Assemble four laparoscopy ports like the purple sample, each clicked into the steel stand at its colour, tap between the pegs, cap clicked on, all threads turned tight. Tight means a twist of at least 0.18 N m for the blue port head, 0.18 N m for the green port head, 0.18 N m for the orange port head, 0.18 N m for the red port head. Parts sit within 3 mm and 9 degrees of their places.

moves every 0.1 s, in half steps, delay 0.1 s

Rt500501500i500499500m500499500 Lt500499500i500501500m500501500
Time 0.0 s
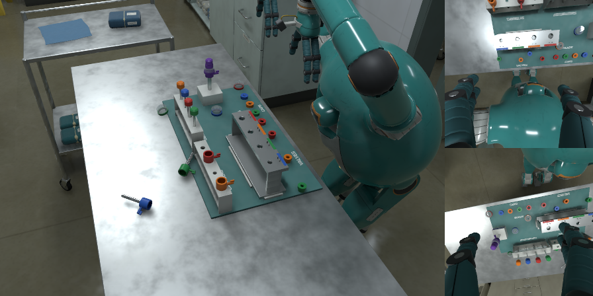C541 R535642573500600500519500402126t500425646i512574647m488574647e566610636 L554641503501600500480500598126t500575645i512426647m488426647e576607436

R500498500t500509500i500491500m500491500 L500498500t500491500i500509500m500509500
R500494500t500512500i500488500m500488500 L500494500t500488500i500512500m500512500
R500494500t500511500i500489500m500489500 L500494500t500489500i500511500m500511500
Rt500508499i500490499m500490499 L500496500t500492500i500511500m500511500
Rt500506500i500489500m500489500 Lt500493500i500511500m500511500
Rt500506500i500489500m500489500 Lt500494500i500511500m500511500
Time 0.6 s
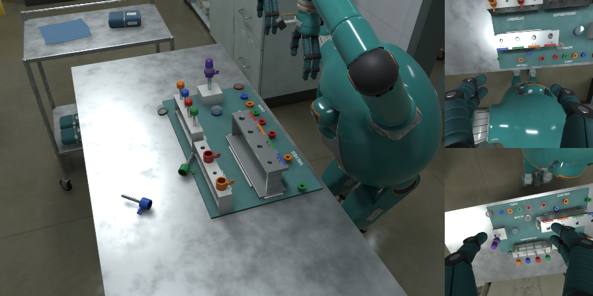C541 R535641573500600500519500402101t500440646i512557647m488557647e566610635 L554640503501600500480500598101t500560646i512442647m488442647e576607437

Rt500506500i500488500m500488500 Lt500494500i500511500m500511500
Rt500507500i500489500m500489500 Lt500494500i500511500m500511500
R502492501t500508500i500489500m500489500e518486496 L502494501t500493500i500511500m500511500e487504501
R506476502499500502500t500509500i500488500m500488500e551452489 L506476502499500502500t500492500i500511500m500511500e468508502
R508456500499500504500t500509500i500488500m500488500e574424480 L508458500t500491500i500512500m500512500e459500508
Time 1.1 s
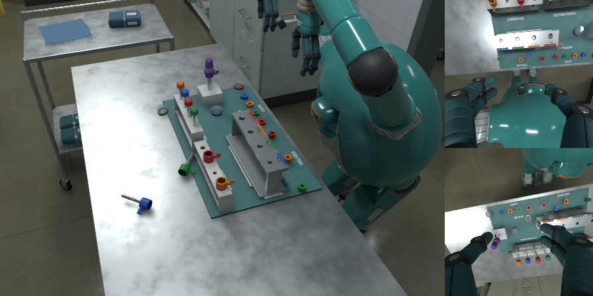C541 R535640573500600500519500402074t500450646i512541647m488541647e571605634 L554639503501600500480500598075t500551646i512459647m488459647e573608437

R508446500t500509500i500489500m500489500e558424482 L506448500499500502500t500491500i500511500m500511500e466492512
R504448501499500502500t500508500i500495500m500495500e525440490 L502450501t500491500i500505500m500505500e476488514
R498458501500500500500t500511500i500496500m500496500e505452495 L498456501t500490500i500505500m500505500e495478511
R492472500501500498500t500511500e499458498 L492472500501500498500t500488500e510476503
R488494497501500496500t500508498i500492498m500492498e491476496 L488494497501500496500t500496499i500505499m500505499e507490498
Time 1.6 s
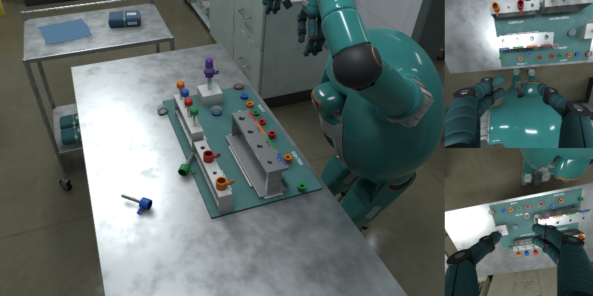C541 R537627574498600499519500402048t500464646i512529647m488529647e579589632 L556625503499600500480500598049t500536646i512470647m488470647e569603440

R490506497t500504500i500499500m500499500e488494497 L491508496t500498500i500501500m500501500
R494508498501500498500t500502500i500501500m500501500 Lt500497500
L499496502t500496500i500499500m500499500
hold
hold
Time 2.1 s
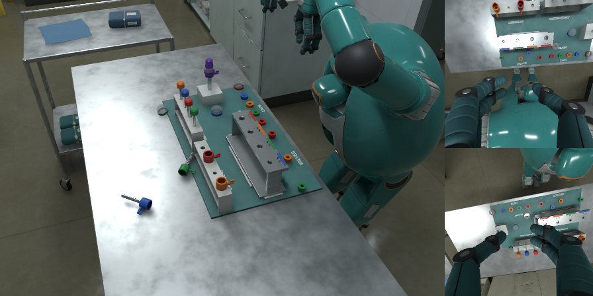C541 R535627573500600500519500402040t500471645i512527647m488527647e578589631 L554626503501600500480500598040t500530646i512472647m488472647e569603440

B502503505
B505509515
B509516527
B513522538
B516528548
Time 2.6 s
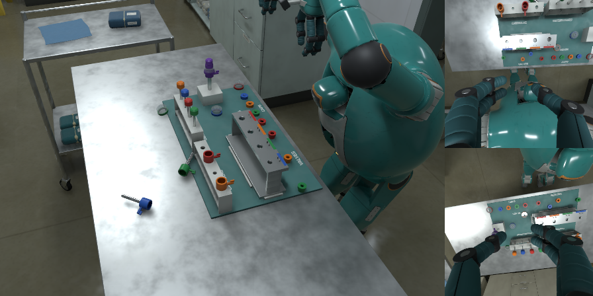C541 R532627564500600499525499403040t500471645i512528647m488528647e569589621 L555626494501600500475500597040t500529646i512472647m488472647e575603430

B518532555
B519534558
B519535559
B518534557
B517531553
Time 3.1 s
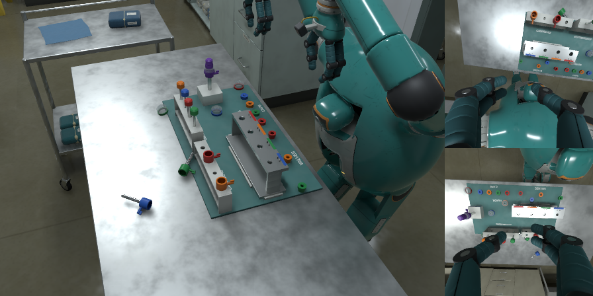C541 R523627524500600500544500410040t500471645i512528647m488528647e547589588 L560626461501600500455500589040t500529646i512472647m488472647e594603402

R501500502 B515527547
B512522537
B508515525
B504507513
hold
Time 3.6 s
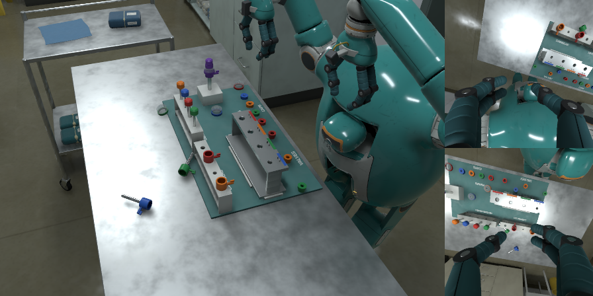C541 R523627497500600500556500417040t500471645i512528647m488528647e539589567 L568626440500600501443500582040t500529646i512472647m488472647e607603388

hold
hold
hold
hold
hold
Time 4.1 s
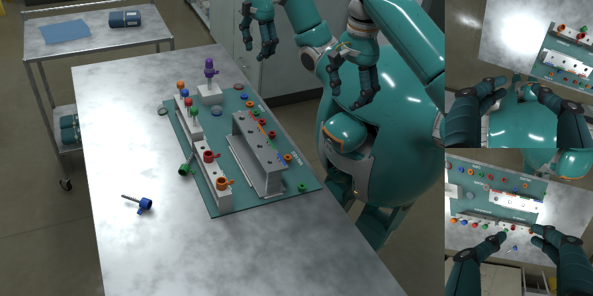C541 R523627498500600500557500418040t500471645i512528647m488528647e539589568 L568626440501600500443500582040t500529646i512472647m488472647e607603389

hold
hold
hold
hold
hold
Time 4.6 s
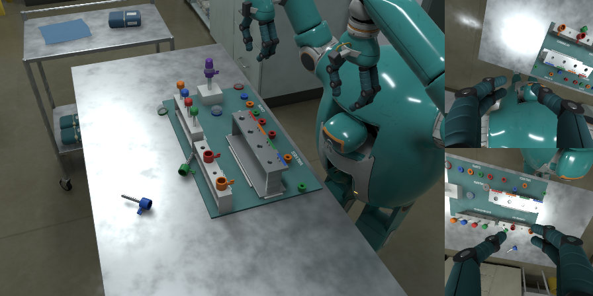C541 R523627498500600500557500418040t500471645i512528647m488528647e539589568 L568626440501600500443500582040t500529646i512472647m488472647e607603389

R495498505498500501500
R484494512495498503500
R474490520493496504500e502506523
R463486530490494506500e506510533
R455484538488492507500e503516542
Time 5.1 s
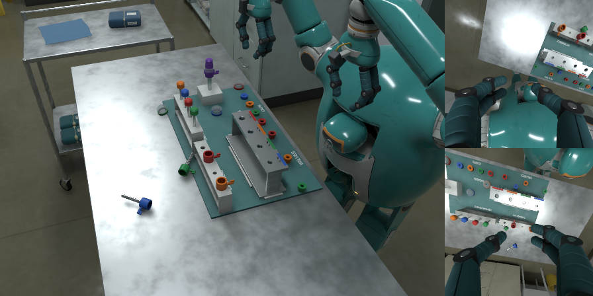C541 R519626501498600496558498419040t500471645i512528647m488528647e539590573 L568626440501600500443500582040t500529646i512472647m488472647e607603389

R445484545485490509500e497522549
R439484552483488510500e498528555
R433490559483486510500e497536557
R429500564482484512500e491544558
R424506567482480512500e486552560
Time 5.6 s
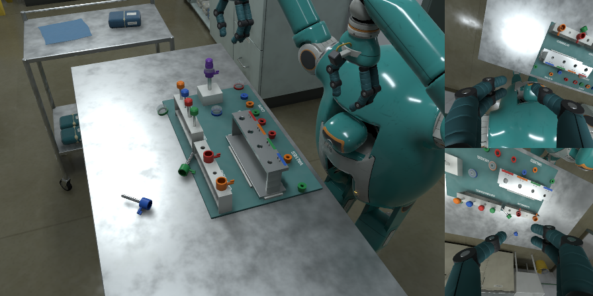C541 R502622514492598480567491427040t500471645i512528647m488528647e537599587 L568626440501600501443500582040t500529646i512472647m488472647e607603388

R422516566482476512500e481560557
R420530561484472512500e475566549
R420544551486470515500e467572539
R422556537488466515500e461576529
R425570519492460514500e453578514
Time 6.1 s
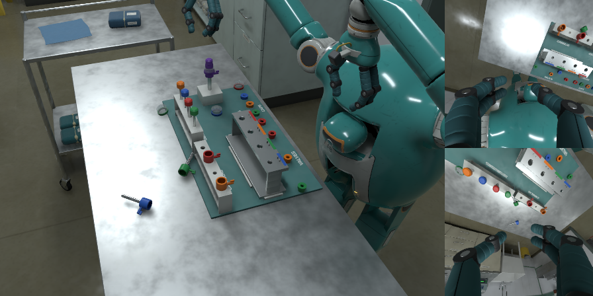C541 R481630529488592462584489448040t500471645i512528647m488528647e530618599 L568626440501600500443500582040t500529646i512472647m488472647e607603388

R430576500494456515500e448574501
R435582481497452518500e445572490
R442582460501448519500e439568473
R452580440503446519500e437558458
R460580425507444520500e441550449
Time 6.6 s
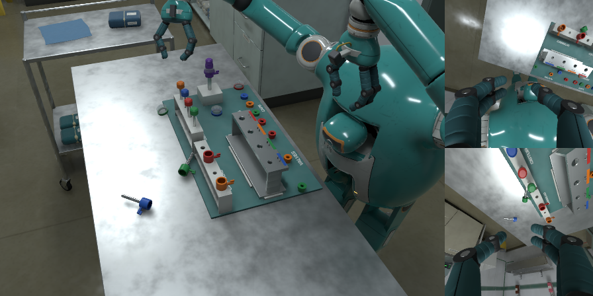C541 R464651525494589454599502490040t500471645i512528647m488528647e514637594 L568625441500600500443500582040t500529646i512472647m488472647e607603389

R469572415508442523500e444538440
R479562408510440523500e448528432
R488550406512440526500e453518428
R494544405514442526500e461510428
R499536409514446526500e467502429
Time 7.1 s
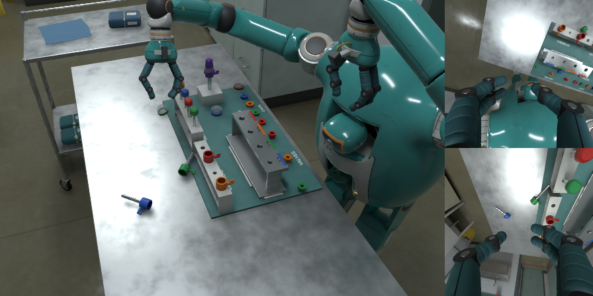C541 R458668501499592461587520545040t500471645i512528647m488528647e500644576 L568626440501600500443500582040t500529646i512472647m488472647e607603389

R505528412514448524500e473496431
R508522422515454523500e478492434
R508512432513458522500e484488442
R509508444511464520500e490486452
R508506455510470517500e492488459
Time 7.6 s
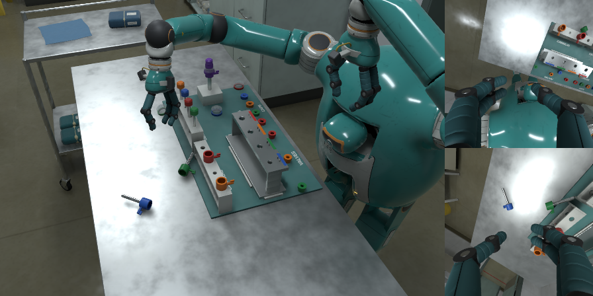C541 R459675480494596472554527580040t500471645i512528647m488528647e495641559 L568626440501600500443500582040t500529646i512472647m488472647e607603389

R505502464509478515500e496490468
R504504476506484510500e497494479
R504500486503490505500
hold
hold
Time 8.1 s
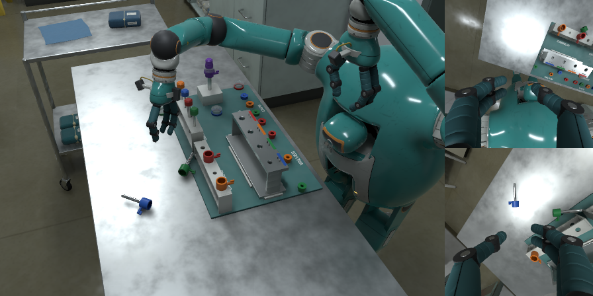C541 R461675473489597477537526589040t500471645i512528647m488528647e494640553 L568626440501600500443500582040t500529646i512472647m488472647e607603389

hold
hold
R487526494t500504500i500496500m500496500
R472554488t500505500i500495500m500495500
R461582483t500505500i500495500m500495500
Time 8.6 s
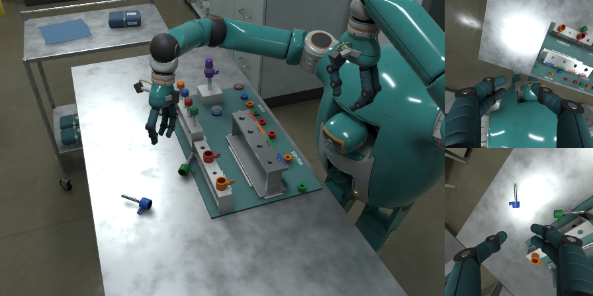C541 R458681472489597477537526589034t500474645i512525647m488525647e493642552 L568626440500600500443500582040t500529646i512472647m488472647e607603389

R454592479t500501500i500499500m500499500
R452600479t500509497i500494498m500494498
R452596479t500502500i500498500m500498500
R452598479t500510497i500492498m500492498
R454592479499502502500t500498501i500500501m500500501
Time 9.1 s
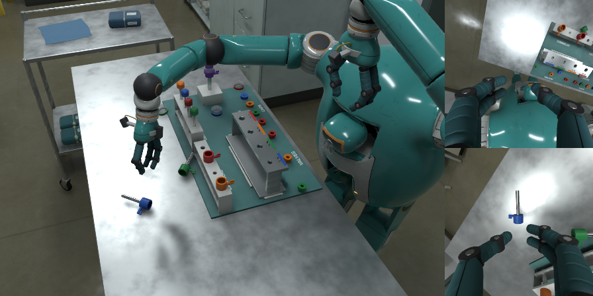C541 R445707466490597477537525589022t500481644i512520646m488520646e492655542 L568626440500600500443500582040t500529646i512472647m488472647e607603389

R469576486t500507498i500495499m500495499
R483552493t500495502i500503501m500503501
R492528498
Rt500495502
hold
